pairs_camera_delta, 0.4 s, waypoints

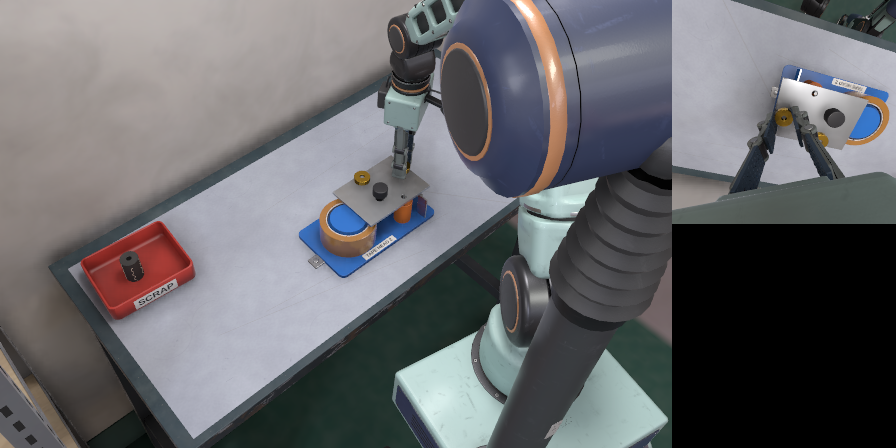R 124 -116 1267, 0 64 77, -34 73 -60, 27. Base. Camera 997, 0 -64 -77

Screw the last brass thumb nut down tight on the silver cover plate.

position x=+1 y=+0 z=+0 rotation rx=+0.4 ry=+35.1 rz=+42.5 grip=-10 | base forward=+0 left=+0 turn_left=+0.0
